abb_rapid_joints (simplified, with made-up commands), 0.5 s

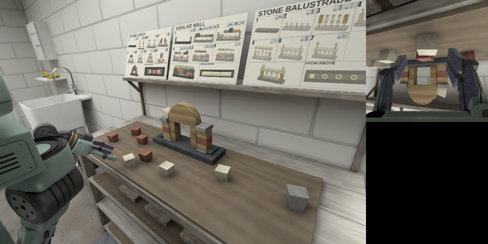R joints -113 34 41 143 -92 -109 13, 482 222 103, 72 -25 -64, 33 94 0, 72. Torso joints 600. Base. Camera 186 -469 498, 70 61 -37, 64 -77 -7
MoveAbsJ [-113.3,34.5,40.9,142.6,-92.3,-109.0,13.1], v10, fine, tool0;
g_MoveTo 71.7;
Set_torso [600.5];
Set_base [0.0,0.0,0.0];

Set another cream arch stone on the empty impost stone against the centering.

MoveAbsJ [-115.2,31.0,52.7,143.3,-81.9,-104.6,15.5], v150, fine, tool0;
g_MoveTo 63.7;
Set_base [0.1,0.3,0.0];
